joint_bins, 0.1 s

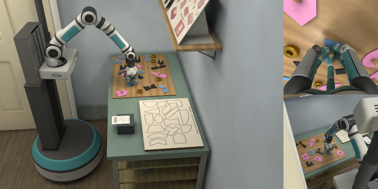R joints -11 43 102 0 35 -61, 587 100 31, 0 0 -100, 31 95 0, 15, tips 0 -14 147, 16 -5 147, 10 13 147, -9 13 147, -14 -4 147. Torso joints 673. Base. Camera 803 -1808 1353, -6 80 -60, 100 6 -1

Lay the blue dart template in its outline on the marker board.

128 128 128 128 128 128 0 128 125 127 127 128 127 129 130 127 129 126 127 129 128 127 128 128 128 128
